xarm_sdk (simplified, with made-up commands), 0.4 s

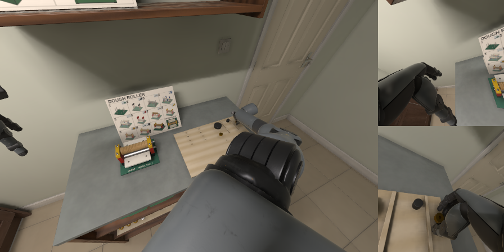R 222 -835 28, 0 1 -100, 40 -92 0, 36, tips 17 20 123, 26 73 125, 6 73 125, -13 40 67. L 604 58 431, 0 0 -100, -100 0 0, 96, tips 17 13 122, 29 -106 123, 6 -107 125, -18 -107 121. Base. Head -53 47. Camera 98 -64 711, 41 -54 -73, -80 -61 0
right.set_servo_cartesian([221.5, -835.1, 28.4, -179.8, -0.4, 23.6])
right.set_gripper_position(321)
right.move_thumb(17.0, 20.3, 123.4)
right.move_index(25.9, 72.9, 124.6)
right.move_middle(5.6, 73.2, 124.9)
right.move_ring(-13.1, 40.3, 66.8)
left.set_servo_cartesian([604.1, 58.0, 430.7, -180.0, 0.0, -90.0])
left.set_gripper_position(850)
left.move_thumb(16.9, 12.6, 122.0)
left.move_index(29.1, -106.0, 123.5)
left.move_middle(5.6, -106.9, 124.6)
left.move_ring(-18.0, -107.0, 121.0)
base.move(0.0, 0.0, 0.0)
head.move(-52.7, 47.0)

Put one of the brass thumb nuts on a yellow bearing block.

right.set_servo_cartesian([221.5, -835.1, 22.4, -179.8, -0.3, 23.4])
right.set_gripper_position(322)
right.move_thumb(17.2, 20.6, 124.1)
right.move_index(25.8, 72.8, 124.8)
right.move_middle(5.6, 72.8, 124.6)
right.move_ring(-13.1, 40.3, 66.4)
left.set_servo_cartesian([604.3, 58.2, 430.5, -180.0, 0.0, -90.0])
